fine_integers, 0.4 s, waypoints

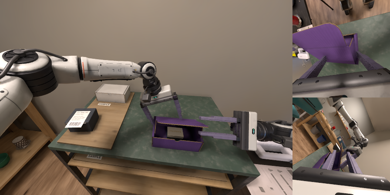R 456 -153 1060, -3 100 0, 62 2 79, 44. L 537 -24 991, 3 -37 -93, -3 93 -38, 126. Base. Camera 154 13 1374, 81 12 -57, 15 -99 0
45571,-15314,105955,-6061,-18363,-18176,4382,53741,-2401,99132,-522,30641,-5969,12617,0,0,0

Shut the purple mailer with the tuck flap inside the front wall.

45960,-15259,105761,-6060,-18358,-18176,381,53616,-2228,97064,-416,30668,-6294,12800,-5,-3,-2
